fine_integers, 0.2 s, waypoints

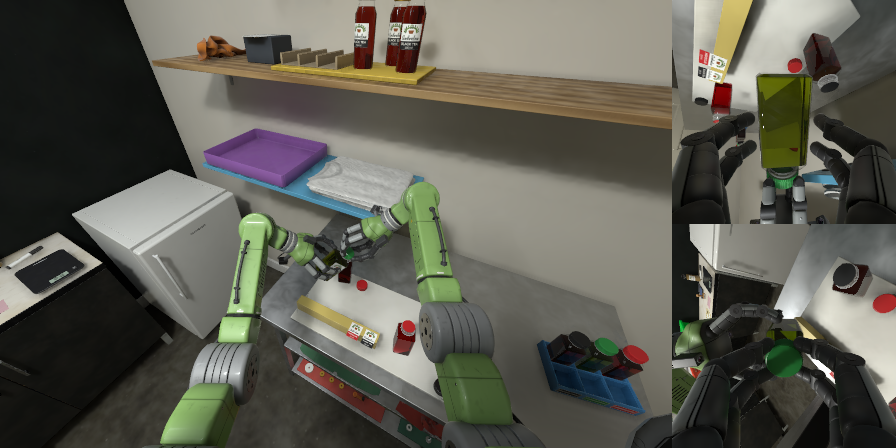R 626 -56 292, 4 67 -74, 8 -74 -66, 20, tips 18 -18 146, 18 18 146, -18 19 145, -18 -19 145. L 626 -3 250, 15 -72 -68, 99 9 13, 65, tips 19 40 147, 18 -41 147, -18 -41 147, -18 40 146. Base. Camera 120 -3 827, 76 -2 -65, -3 -100 0
62595,-5623,29203,-24114,-842,-824,1981,1822,-1758,14637,1842,1823,14558,-1842,1932,14535,-1842,-1872,14519,62588,-290,24969,16582,17256,-5869,6508,1858,4047,14693,1842,-4061,14682,-1842,-4069,14680,-1842,4004,14636,0,0,0

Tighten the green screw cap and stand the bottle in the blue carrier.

62587,-5618,29285,-24078,-834,-827,498,1668,401,13672,2542,-1079,13145,-1142,-1161,12945,-1142,933,13153,61927,2186,26692,15894,17755,-6153,6451,1857,4042,14698,1842,-4031,14692,-1842,-4042,14689,-1842,4053,14640,8,4,3
